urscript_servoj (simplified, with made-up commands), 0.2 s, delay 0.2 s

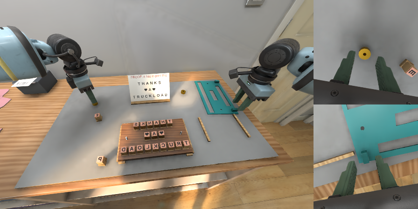R joints 127 56 -91 95 93 -92 -52, 545 -343 878, 0 1 -100, 100 1 0, 34. L joints 139 43 -111 85 -77 83 -15, 586 285 877, -1 0 -100, -81 -58 1, 37. Torso joints 325. Base. Head 0 47. Camera 220 0 1225, 68 0 -73, 0 -100 0
right: servoj([2.2118, 0.9859, -1.5853, 1.6605, 1.6188, -1.6059, -0.9019])
right: rq_move(175)
left: servoj([2.4250, 0.7430, -1.9292, 1.4852, -1.3399, 1.4400, -0.2646])
left: rq_move(168)
set_torso([0.325])
set_base([0.000, 0.000, 0.0000])
set_head([-0.0001, 0.8204])

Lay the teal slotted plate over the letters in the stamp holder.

right: servoj([2.1662, 0.9884, -1.5937, 1.6693, 1.5890, -1.5618, -0.9055])
set_head([-0.0018, 0.8205])
